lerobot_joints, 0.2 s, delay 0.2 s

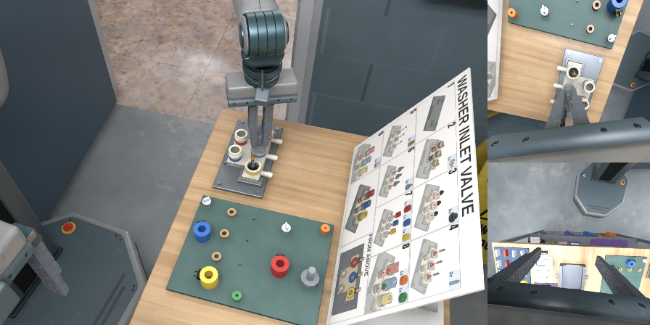R joints 101 56 -81 124 -74 101 -110, 475 -277 238, 0 0 -100, 0 100 0, 128. L joints 82 48 -85 109 -96 91 -2, 578 263 67, 0 0 -100, -88 -47 0, 13. Torso joints 712. Camera 777 -346 776, -23 59 -78, 93 36 0
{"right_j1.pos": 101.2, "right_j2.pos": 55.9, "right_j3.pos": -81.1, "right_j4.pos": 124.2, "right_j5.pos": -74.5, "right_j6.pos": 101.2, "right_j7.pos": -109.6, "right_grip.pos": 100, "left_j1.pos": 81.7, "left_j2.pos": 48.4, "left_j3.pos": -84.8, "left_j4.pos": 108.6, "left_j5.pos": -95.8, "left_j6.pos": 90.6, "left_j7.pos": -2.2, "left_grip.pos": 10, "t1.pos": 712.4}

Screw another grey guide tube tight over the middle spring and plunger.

{"right_j1.pos": 101.2, "right_j2.pos": 55.9, "right_j3.pos": -81.1, "right_j4.pos": 124.3, "right_j5.pos": -74.5, "right_j6.pos": 101.2, "right_j7.pos": -109.6, "right_grip.pos": 100, "left_j1.pos": 83.1, "left_j2.pos": 48.4, "left_j3.pos": -86.9, "left_j4.pos": 108.6, "left_j5.pos": -95.1, "left_j6.pos": 89.2, "left_j7.pos": -61.1, "left_grip.pos": 0, "t1.pos": 712.7}
